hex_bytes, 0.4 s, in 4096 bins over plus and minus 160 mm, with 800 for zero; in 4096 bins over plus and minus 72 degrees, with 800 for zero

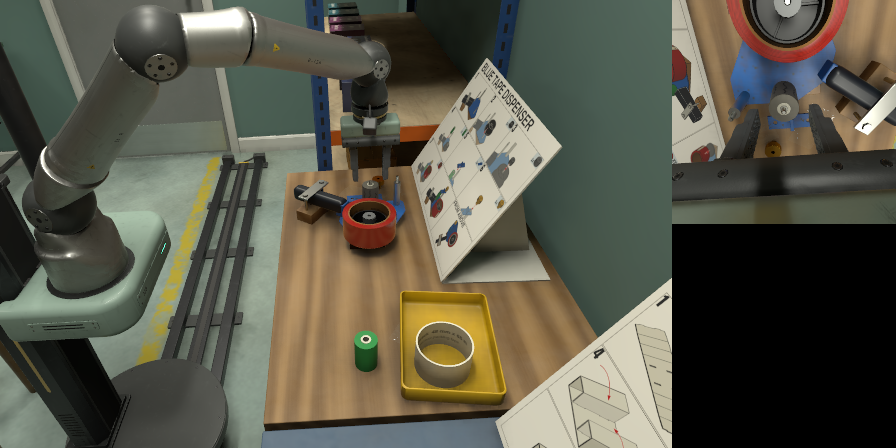R 48 489 842, 0 100 0, -100 0 -4, 50. Base. Camera 589, -3 59 81, 100 5 0

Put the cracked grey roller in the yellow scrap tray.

80480099A8008008008C0800800800
